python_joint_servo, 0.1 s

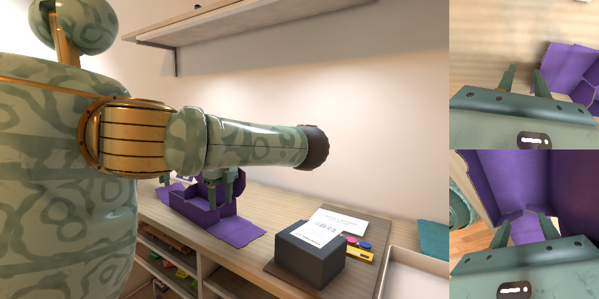R joints 95 33 -90 112 115 -106 33, 459 -108 71, -1 1 -100, 98 -17 -1, 58. L joints 91 49 -89 99 111 -101 71, 531 257 44, 0 1 -100, -19 -98 -1, 37. Torso joints 212. Base. Camera -89 -533 394, 78 58 -21, 59 -80 -1
right.servo_j([1.654, 0.579, -1.579, 1.962, 2.000, -1.844, 0.573])
right.gripper.move(0.058)
left.servo_j([1.596, 0.851, -1.550, 1.731, 1.939, -1.759, 1.244])
left.gripper.move(0.037)
torso.move(0.212)
base.move(0.000, 0.000, 0.000)

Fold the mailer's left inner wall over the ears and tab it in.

right.servo_j([1.638, 0.577, -1.582, 1.951, 1.993, -1.838, 0.558])
left.servo_j([1.613, 0.840, -1.549, 1.739, 1.962, -1.768, 1.264])
left.gripper.move(0.038)
base.move(0.000, 0.000, 0.001)
